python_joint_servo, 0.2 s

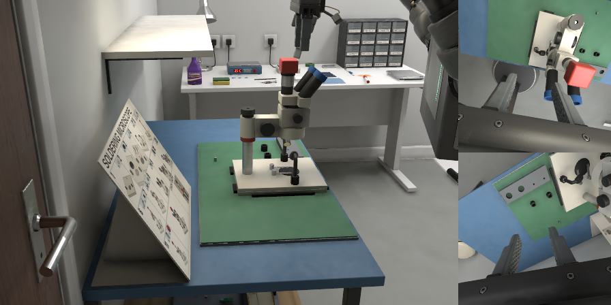R joints 138 50 -116 117 -72 24 -28, 493 -310 1103, 24 18 -95, -12 98 15, 42. L joints 144 1 -109 93 -70 52 21, 442 19 1186, 2 1 -100, 33 -94 0, 54. Torso joints 679. Camera 304 1162 1360, 25 -89 -37, -96 -27 -1
right.servo_j([2.411, 0.879, -2.020, 2.035, -1.252, 0.414, -0.493])
right.gripper.move(0.042)
left.servo_j([2.517, 0.025, -1.900, 1.625, -1.219, 0.907, 0.369])
left.gripper.move(0.054)
torso.move(0.679)

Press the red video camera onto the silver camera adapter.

finish()
